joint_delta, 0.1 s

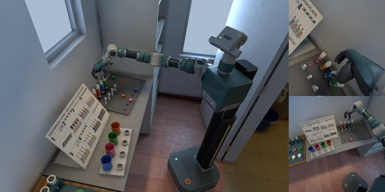R joints 69 55 -42 58 61 -72 3, 670 -493 199, -1 1 -100, 99 -16 -1, 42, tips 15 18 125, 24 75 125, 6 75 125, -10 40 66, -22 39 60. Torso joints 715. Base. Camera 749 643 1002, -26 -70 -66, -94 33 2

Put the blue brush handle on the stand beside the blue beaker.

R515492508427508519435499t500500500i500500500m500499500l500500500 B500500500
